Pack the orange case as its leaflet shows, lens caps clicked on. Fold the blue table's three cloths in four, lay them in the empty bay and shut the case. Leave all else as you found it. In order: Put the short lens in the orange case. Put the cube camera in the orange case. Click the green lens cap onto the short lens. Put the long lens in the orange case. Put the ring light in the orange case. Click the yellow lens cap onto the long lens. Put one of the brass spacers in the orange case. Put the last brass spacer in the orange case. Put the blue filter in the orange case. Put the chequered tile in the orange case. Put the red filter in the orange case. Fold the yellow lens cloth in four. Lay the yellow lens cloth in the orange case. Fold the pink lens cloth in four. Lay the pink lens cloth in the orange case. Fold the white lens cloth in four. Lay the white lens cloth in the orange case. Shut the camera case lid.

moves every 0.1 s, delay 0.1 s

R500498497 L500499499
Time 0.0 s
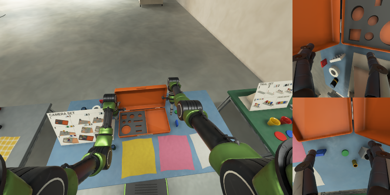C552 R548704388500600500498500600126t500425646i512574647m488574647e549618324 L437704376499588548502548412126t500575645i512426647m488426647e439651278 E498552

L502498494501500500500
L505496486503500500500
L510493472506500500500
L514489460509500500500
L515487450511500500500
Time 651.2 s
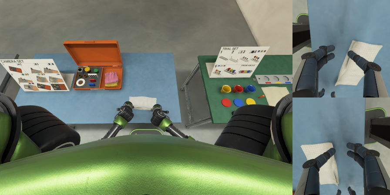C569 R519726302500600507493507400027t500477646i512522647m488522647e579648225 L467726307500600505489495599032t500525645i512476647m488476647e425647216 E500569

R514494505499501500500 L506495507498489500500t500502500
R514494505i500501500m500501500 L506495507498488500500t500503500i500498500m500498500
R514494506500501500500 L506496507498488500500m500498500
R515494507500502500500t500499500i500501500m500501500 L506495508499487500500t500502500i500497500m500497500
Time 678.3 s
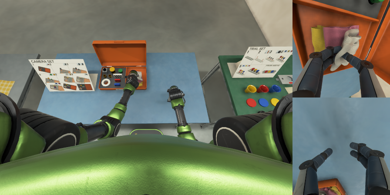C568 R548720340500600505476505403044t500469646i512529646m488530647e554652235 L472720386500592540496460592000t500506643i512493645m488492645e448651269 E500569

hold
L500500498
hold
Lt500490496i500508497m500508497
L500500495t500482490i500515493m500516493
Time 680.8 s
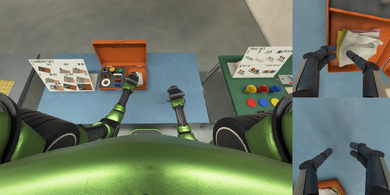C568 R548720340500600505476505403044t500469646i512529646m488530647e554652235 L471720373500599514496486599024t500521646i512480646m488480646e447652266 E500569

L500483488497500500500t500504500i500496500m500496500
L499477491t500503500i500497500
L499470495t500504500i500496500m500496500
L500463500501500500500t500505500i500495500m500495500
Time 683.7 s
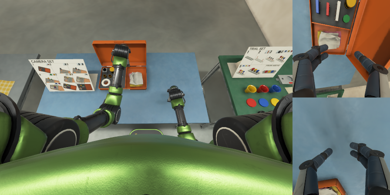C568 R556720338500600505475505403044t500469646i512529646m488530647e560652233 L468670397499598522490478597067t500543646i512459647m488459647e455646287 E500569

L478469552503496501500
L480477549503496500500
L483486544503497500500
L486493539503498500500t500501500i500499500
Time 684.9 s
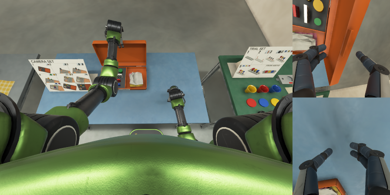C568 R556720338500600505475505403044t500469646i512529646m488530647e560652233 L456661433497596526483473595075t500547646i512455647m488454647e454625317 E500569

L498505508
hold
hold
hold
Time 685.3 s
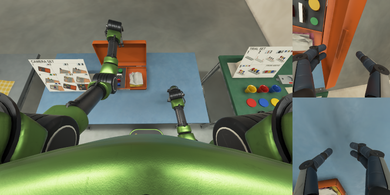C569 R556720338500600505475505403044t500469646i512529646m488530647e560652233 L455663436497596527483473595075t500547646i512455647m488454647e454623319 E500569

hold
L499505503
L499511507m500501500
L498517508t500496500i500503500m500503500
L499520506t500497500
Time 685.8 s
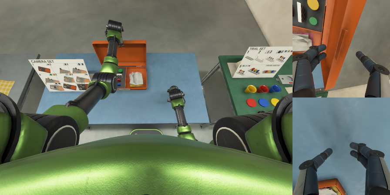C568 R556720338500600505475505403044t500469646i512529646m488530647e560652233 L455665438497596527483473595075t500547646i512455647m488455646e454622320 E500569

L499521503t500495500i500505500m500505500
L499520501t500495500i500505500m500505500
L499519500t500495500i500505500m500505500
L498517498t500495500i500505500m500505500
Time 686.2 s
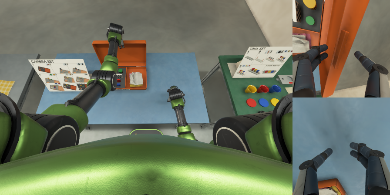C569 R556720338500600505475505403044t500469646i512529646m488530647e560652233 L455671439497596527483473595064t500541646i512460647m488460646e453620321 E500569

L499514497t500495500i500505500m500505500
L499511496t500495500i500505500m500505500
Lt500499500i500501500m500501500
Lt500492498i500506499m500506499
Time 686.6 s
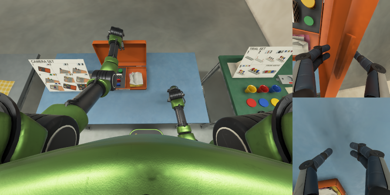C568 R556720338500600505475505403044t500469646i512529646m488530647e560652233 L454676439497596527483473595054t500536646i512465647m488465647e453621321 E500569

L500500497t500498500i500502500m500503500
Lt500494499i500505500m500505500
Lt500502501i500500501m500500501
Lm500499500
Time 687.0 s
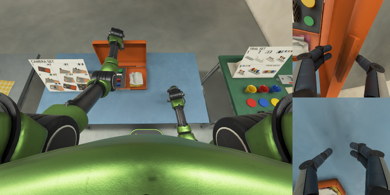C569 R556720338500600505475505403044t500469646i512529646m488530647e560652233 L454677439497596527483473595046t500532645i512468646m488469646e453621321 E500569

Li500499500
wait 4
L500498496
L500498494
L500497491
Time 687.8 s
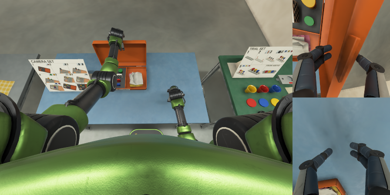C569 R556720338500600505475505403044t500469646i512529646m488530647e560652233 L454677438497596527483473595049t500534646i512468647m488468646e453622320 E500569

L500496488t500499499
L500495486
L500495484501500501500
L500494482t500498500
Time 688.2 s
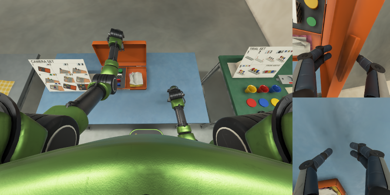C569 R556720338500600505475505403044t500469646i512529646m488530647e560652232 L454676436497596527483473595049t500534645i512468647m488468646e453625317 E500569

L500494480
L500494478501499500500
L500494478
L500495477501500500500
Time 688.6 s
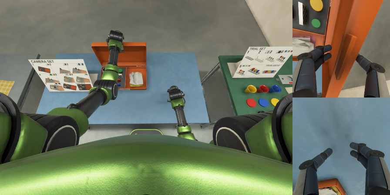C569 R556720338500600505475505403044t500469646i512529646m488530647e560652233 L454674431496596528483472594048t500533645i512468647m488468646e453630312 E500569

L500496477502500500500
L500497477
L500498477502500500500
L500498477502500501500
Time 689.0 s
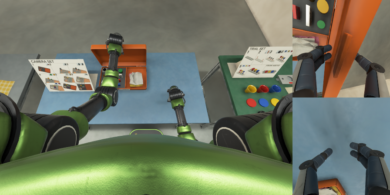C568 R556720338500600505475505403044t500469646i512529646m488530647e560652233 L454673424496595530482470594048t500533645i512468647m488468646e453635305 E500569

L500499476503500501500
L500500477503500501500
L500501477503500500500
L500501477503500500500
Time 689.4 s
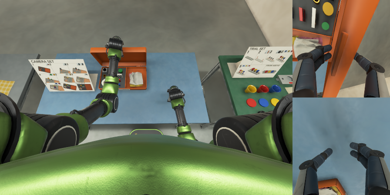C568 R556720338500600505475505403044t500469646i512529646m488530647e560652233 L454673417495594532483467593048t500533645i512468647m488468646e452640297 E500569

L500502476503500501500t500501500i500499500
L500503476504500501500
L500504477504500501500t500502500i500498500m500499500
L501504478504500500500i500499500
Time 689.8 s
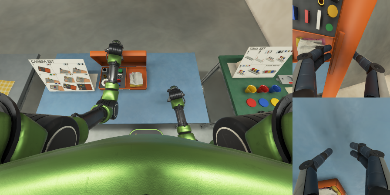C568 R556720338500600505475505403044t500469646i512529646m488530647e560652233 L454674409495593536483463591048t500533645i512468647m488468646e452645287 E500569

L501504479504500500500i500499500
L501504481504500501500m500499500
L500504484
L500503489502500501500
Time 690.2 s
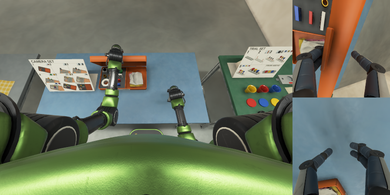C568 R556720338500600505475505403044t500469646i512529646m488530647e560652233 L454675404494592540483460590051t500534645i512467647m488467646e452648282 E500569

L500501493501500500500
L500500497
hold
hold
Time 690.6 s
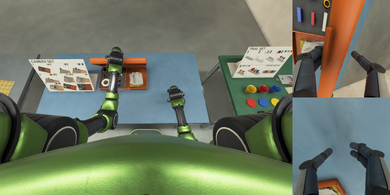C568 R548720340500600505476505403044t500469646i512529646m488530647e554652235 L446676402493591541482458589051t500534645i512467647m488466646e445649279 E500569

hold
L500500496501500500500
L500501493
L500503489503500500500m500501501
L500504486503500501500t500501500i500499500
L500507483504500501500
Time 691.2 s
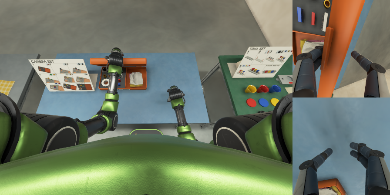C568 R556720338500600505475505403044t500469646i512529646m488530647e560652233 L454676400494590543483457589051t500534645i512467647m488466647e451649276 E500569

L500508481505500501500m500501500
L500510479506500501500
L500512478506500501500t500501500i500499500m500500499
L500512478507500501500
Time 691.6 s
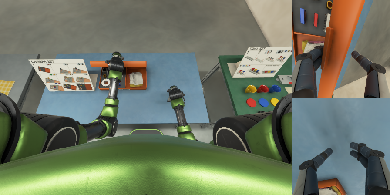C568 R556720338500600505475505403044t500469646i512529646m488530647e560652233 L454679395493588547484453586052t500535645i512466647m488466647e451651269 E500569

L500514479507500501500i500499500
L501514479507500501500m500500499
L501515479506500501500t500501500i500499500m500500499
L501516480506500501500
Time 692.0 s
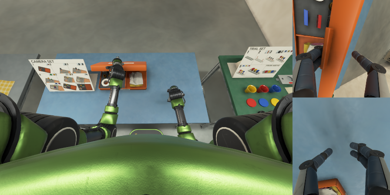C568 R556720338500600505475505403044t500469646i512529646m488530647e560652233 L454683389492584553484446583054t500536645i512465647m488465647e450653259 E500569

L500516481506500501500t500501500i500498500m500499500
L500517482507500501500i500499500
L500518483507500501500t500501500i500499500
L500519484507500501500i500499500
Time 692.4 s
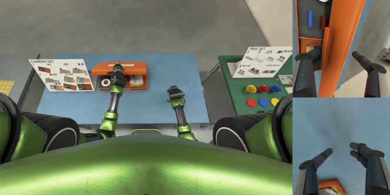C568 R556720338500600505475505403044t500469646i512529646m488530647e560652233 L454689383491580560485439578056t500537645i512464647m488463646e448653250 E500569

L501519484506500501500t500502500m500500501
L501519485506500501500i500499500
L501520486506501501500i500499500
L501520487505501501500i500499500m500501499
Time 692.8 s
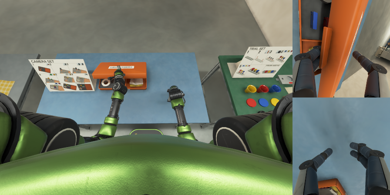C568 R548720340500600505476505403044t500469646i512529646m488530647e554652235 L446694380489576564484435574059t500538645i512463647m488461647e441653246 E500569

L500520487505501500500t500501500i500498500m500501499
L500519489505500500500i500499500
L500519489504500500500t500502500i500499500m500500499
L500518490504500501500
